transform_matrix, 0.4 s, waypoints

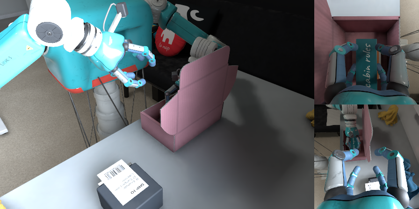R 512 -143 314, 14 75 -65, 71 -53 -46, 52, tips 0 -33 123, 33 0 123, 0 33 123, -33 0 123. L 461 32 78, 2 -53 -85, -69 -62 38, 65, tips 0 35 123, 35 0 123, 0 -44 124, -43 0 124. Camera 926 -427 575, -63 50 -59, 64 77 -2
right matrix: 0.686 0.714 0.140 0.512 0.401 -0.532 0.746 -0.143 0.607 -0.456 -0.651 0.314; gripper: 0.052; thumb: 0.000 -0.033 0.123; index: 0.033 0.000 0.123; middle: 0.000 0.033 0.123; ring: -0.033 0.000 0.123
left matrix: 0.728 -0.685 0.018 0.461 -0.574 -0.623 -0.531 0.032 0.375 0.376 -0.847 0.078; gripper: 0.065; thumb: 0.000 0.035 0.123; index: 0.035 0.000 0.123; middle: 0.000 -0.044 0.124; ring: -0.043 0.000 0.124

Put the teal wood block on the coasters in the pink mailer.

right matrix: 0.686 0.714 0.143 0.512 0.399 -0.533 0.746 -0.143 0.608 -0.454 -0.651 0.313; gripper: 0.053; index: 0.032 0.000 0.123; middle: 0.000 0.032 0.123; ring: -0.032 0.000 0.123
left matrix: 0.727 -0.686 0.020 0.461 -0.570 -0.619 -0.540 0.032 0.383 0.381 -0.842 0.056; gripper: 0.050; middle: 0.000 0.000 0.108; ring: -0.001 0.000 0.107
